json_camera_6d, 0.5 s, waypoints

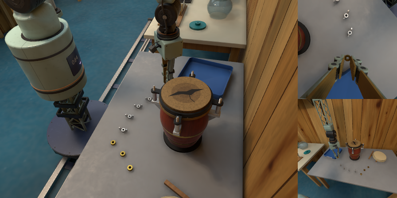R 91 -92 1042, 6 69 72, -34 -67 67, 19. Base. Camera 1470, -7 -69 -72
{"arm": {"position": [0.091, -0.092, 1.042], "rotation": [-0.940, 0.282, -0.192, -0.335, -0.667, 0.665], "gripper": 0.019}, "base": [0.000, 0.000, 0.000]}

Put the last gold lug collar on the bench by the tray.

{"arm": {"position": [0.093, -0.045, 1.096], "rotation": [-0.956, 0.251, -0.152, -0.285, -0.676, 0.679], "gripper": 0.012}, "base": [0.000, 0.000, 0.000]}
